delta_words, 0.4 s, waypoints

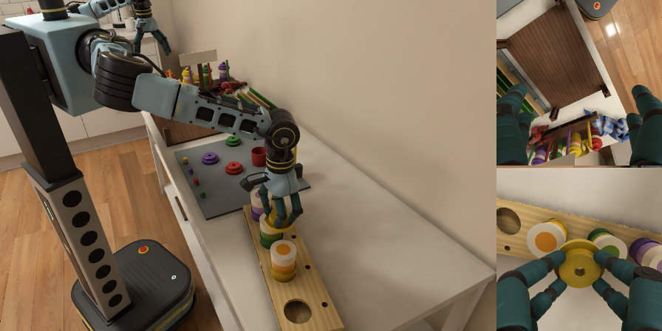R 49 532 594, 0 100 1, -42 -1 91, 29, tips 19 -22 130, 19 23 131, -19 23 131, -19 -23 131. L -409 360 1414, 0 100 5, -100 0 8, 112, tips 19 66 131, 19 -66 131, -19 -66 131, -19 66 131. Base. Camera 707, -3 55 83, 100 5 0

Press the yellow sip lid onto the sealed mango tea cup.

R right 5 down 6 near 56 tipnear 1 close 15t500515495i500477491m500477491r500523491 L right 0 B500500500
